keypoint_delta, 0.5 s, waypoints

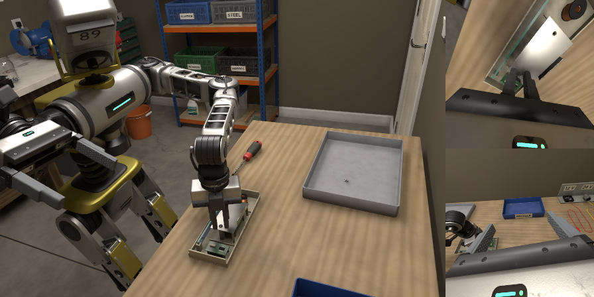R -236 277 406, 84 42 -34, -31 -14 -94, 110. L -61 567 598, 0 100 0, 100 0 3, 16. Base. Camera 622, -5 51 86, 100 10 0

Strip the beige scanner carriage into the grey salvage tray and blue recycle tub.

R500500500 L500499500484500499516500501 B500500500
